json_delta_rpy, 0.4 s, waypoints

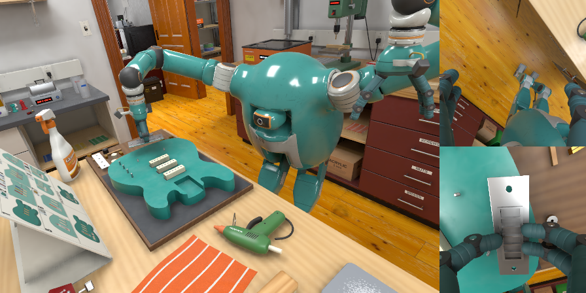R 438 -369 965, 1 -2 -100, -51 -86 1, 20, tips 0 -20 130, 12 17 131, -12 17 131. L 287 380 1134, 0 1 -100, 50 -87 -1, 126, tips 0 75 145, 12 -74 147, -12 -74 147. Base. Camera 959 438 1397, -67 -57 -48, -60 79 -11

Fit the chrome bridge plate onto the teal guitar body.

{"right": {"position": {"x": 25.7, "y": 44.9, "z": -10.2}, "rotation": {"roll": 0.3, "pitch": -0.2, "yaw": 15.6}, "grip": 0.04, "thumb": {"thumb_x": 0.0, "thumb_y": 10.0, "thumb_z": -6.3}, "index": {"index_x": 0.0, "index_y": -7.1, "index_z": -3.3}, "middle": {"middle_x": 0.0, "middle_y": -7.3, "middle_z": -3.5}}, "left": {"position": {"x": -0.1, "y": 0.1, "z": 0.3}, "rotation": {"roll": -0.1, "pitch": -0.1, "yaw": 0.0}}, "base": {"forward": -0.1, "left": 0.1, "turn_left": 0.0}}
